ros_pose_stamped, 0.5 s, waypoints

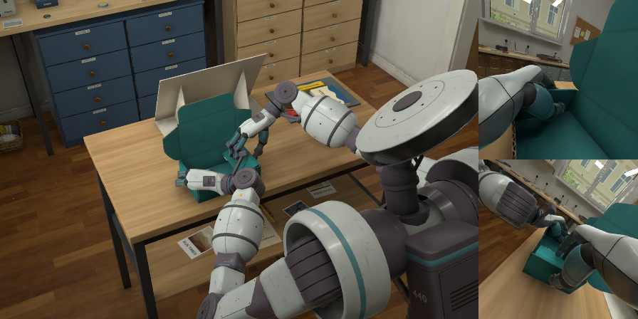R 836 -12 928, -1 28 -96, -1 96 28, 51, tips 21 23 154, 29 94 155, 5 94 155. L 859 195 893, 80 12 -59, -10 -94 -33, 2, tips 27 -52 151, 30 -78 154, 6 -70 154. Base. Camera -510 655 2101, 71 -34 -62, -45 -89 -2
right_pose: {position: {x: 0.8360, y: -0.0121, z: 0.9280}, orientation: {x: 0.005, y: -0.990, z: -0.144, w: 0.003}}
right_gripper: {position: 0.0506}
right_thumb: {thumb_x: 0.0213, thumb_y: 0.0228, thumb_z: 0.1535}
right_index: {index_x: 0.0295, index_y: 0.0935, index_z: 0.1546}
right_middle: {middle_x: 0.0052, middle_y: 0.0940, middle_z: 0.1550}
left_pose: {position: {x: 0.8588, y: 0.1953, z: 0.8927}, orientation: {x: -0.883, y: 0.120, z: -0.436, w: 0.126}}
left_gripper: {position: 0.0020}
left_thumb: {thumb_x: 0.0269, thumb_y: -0.0520, thumb_z: 0.1512}
left_index: {index_x: 0.0299, index_y: -0.0784, index_z: 0.1537}
left_middle: {middle_x: 0.0057, middle_y: -0.0703, middle_z: 0.1538}
base: {forward: 0.0000, left: 0.0000, turn_left: 0.000}

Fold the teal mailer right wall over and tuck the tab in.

right_pose: {position: {x: 0.8366, y: -0.0105, z: 0.9148}, orientation: {x: 0.004, y: -0.999, z: 0.032, w: 0.001}}
right_gripper: {position: 0.0500}
right_thumb: {thumb_x: 0.0219, thumb_y: 0.0227, thumb_z: 0.1538}
right_index: {index_x: 0.0297, index_y: 0.0933, index_z: 0.1546}
right_middle: {middle_x: 0.0052, middle_y: 0.0937, middle_z: 0.1553}
left_pose: {position: {x: 0.8596, y: 0.1953, z: 0.8894}, orientation: {x: -0.876, y: 0.120, z: -0.449, w: 0.125}}
left_gripper: {position: 0.0000}
left_thumb: {thumb_x: 0.0258, thumb_y: -0.0710, thumb_z: 0.1431}
left_index: {index_x: 0.0297, index_y: -0.0658, index_z: 0.1497}
left_middle: {middle_x: 0.0062, middle_y: -0.0630, middle_z: 0.1505}
base: {forward: 0.0000, left: -0.0002, turn_left: 0.000}
